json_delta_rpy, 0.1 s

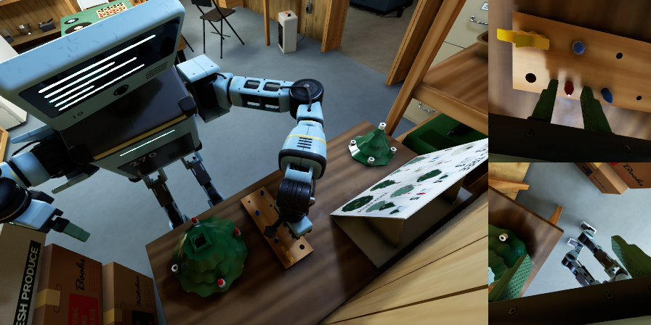R 333 -252 277, -1 -1 -100, -70 -71 1, 110. L 552 246 47, 0 0 -100, -100 3 0, 32. Base. Camera 746 67 727, -58 22 -78, 51 85 -13

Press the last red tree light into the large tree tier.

{"left": {"position": {"x": -0.4, "y": -0.3, "z": -1.9}}}
